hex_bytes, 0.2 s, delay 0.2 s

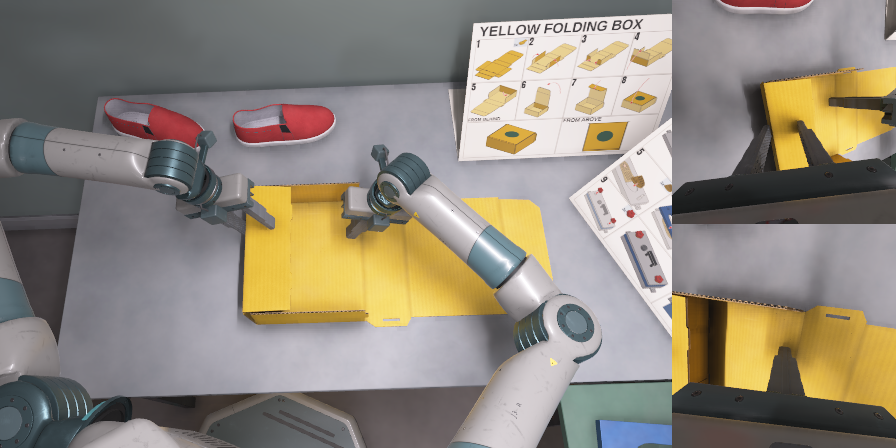R 5 1064 416, -33 94 1, 94 33 3, 0. L -183 983 402, 35 94 1, 94 -35 2, 50. Base. Camera 1080, -3 93 38, 100 3 0

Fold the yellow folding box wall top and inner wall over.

800800800800800800FF37FD7F97FC8058088049C8800800800
